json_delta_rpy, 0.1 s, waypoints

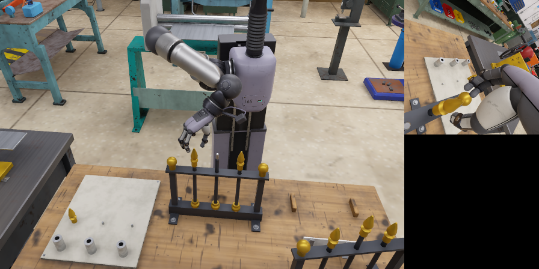R 446 -245 292, 1 -8 -100, 37 -93 8, 35, tips 12 15 104, 20 63 105, 5 63 105, -8 34 56. Base. Camera 1177 -276 906, -79 6 -61, 7 100 0

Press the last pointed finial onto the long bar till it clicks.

{"arm": {"position": {"x": -5.5, "y": -58.3, "z": 25.9}, "rotation": {"roll": -5.1, "pitch": -7.8, "yaw": -0.8}, "thumb": {"thumb_x": 0.1, "thumb_y": 0.4, "thumb_z": -0.2}, "index": {"index_x": 0.0, "index_y": 0.7, "index_z": -0.1}, "middle": {"middle_x": 0.1, "middle_y": 0.5, "middle_z": 0.0}, "ring": {"ring_x": -0.8, "ring_y": 0.0, "ring_z": -0.5}}, "base": {"forward": -0.1, "left": 0.2, "turn_left": 0.0}}
